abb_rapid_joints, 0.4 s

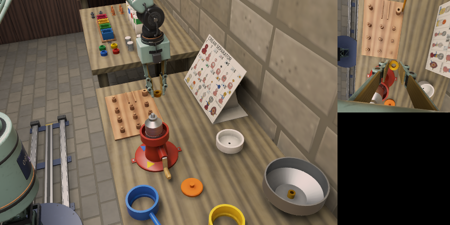R joints -9 36 114 2 29 -83, 721 110 214, 1 2 -100, 100 0 1, 34. Torso joints 161. Camera 487 -977 974, 20 76 -62, 96 -28 -4
MoveAbsJ [-8.7,36.2,113.6,1.6,29.3,-82.9], vmax, fine, tool0;
g_MoveTo 34.4;
Set_torso [161.3];

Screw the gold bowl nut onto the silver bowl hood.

MoveAbsJ [-1.9,31.5,117.1,-0.3,31.6,-104.1], vmax, fine, tool0;
g_MoveTo 21.7;
